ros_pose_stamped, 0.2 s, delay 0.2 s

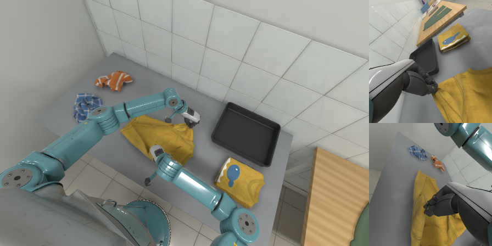R 388 89 917, 0 0 -100, 46 89 0, 0, tips 15 45 125, 22 51 126, 5 43 124. L 626 73 917, -1 0 -100, -51 86 0, 0, tips 12 -41 125, 22 -48 125, 4 -49 125. Base. Camera 249 -99 1692, 42 23 -88, 60 -80 7
right_pose: {position: {x: 0.3875, y: 0.0886, z: 0.9166}, orientation: {x: 0.239, y: 0.971, z: 0.000, w: 0.002}}
right_gripper: {position: 0.0000}
right_thumb: {thumb_x: 0.0145, thumb_y: 0.0445, thumb_z: 0.1249}
right_index: {index_x: 0.0221, index_y: 0.0509, index_z: 0.1259}
right_middle: {middle_x: 0.0048, middle_y: 0.0434, middle_z: 0.1235}
left_pose: {position: {x: 0.6256, y: 0.0734, z: 0.9174}, orientation: {x: 0.262, y: -0.965, z: 0.000, w: 0.003}}
left_gripper: {position: 0.0000}
left_thumb: {thumb_x: 0.0124, thumb_y: -0.0411, thumb_z: 0.1251}
left_index: {index_x: 0.0218, index_y: -0.0482, index_z: 0.1250}
left_middle: {middle_x: 0.0037, middle_y: -0.0493, middle_z: 0.1249}
base: {forward: 0.0000, left: 0.0000, turn_left: 0.000}

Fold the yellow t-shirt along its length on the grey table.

right_pose: {position: {x: 0.3625, y: 0.0593, z: 0.9245}, orientation: {x: 0.258, y: 0.966, z: -0.001, w: 0.001}}
right_thumb: {thumb_x: 0.0204, thumb_y: 0.0842, thumb_z: 0.1032}
right_index: {index_x: 0.0175, index_y: 0.0224, index_z: 0.1100}
right_middle: {middle_x: 0.0050, middle_y: 0.0338, middle_z: 0.1174}
left_pose: {position: {x: 0.6375, y: 0.0620, z: 0.9227}, orientation: {x: 0.262, y: -0.965, z: 0.001, w: 0.002}}
left_thumb: {thumb_x: 0.0204, thumb_y: -0.0815, thumb_z: 0.1028}
left_index: {index_x: 0.0175, index_y: -0.0230, index_z: 0.1112}
left_middle: {middle_x: 0.0052, middle_y: -0.0373, middle_z: 0.1180}
base: {forward: 0.0001, left: 0.0000, turn_left: 0.000}
